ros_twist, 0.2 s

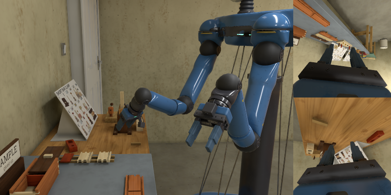R 615 -102 113, 25 -58 -77, 92 40 0, 51. L 543 483 246, 66 39 -64, -50 87 1, 52. Base. Camera 911 1090 540, -32 -92 -23, -94 33 0

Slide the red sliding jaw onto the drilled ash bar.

right_twist: {linear: {x: 0.085, y: 0.156, z: -0.049}, angular: {x: 0.19, y: 0.07, z: -0.67}}
right_gripper: {position: 0.060}
left_twist: {linear: {x: 0.000, y: 0.000, z: 0.000}, angular: {x: 0.00, y: 0.00, z: 0.00}}
left_gripper: {position: 0.052}
cmd_vel: {linear: {x: 0.000, y: 0.000}, angular: {z: 0.00}}
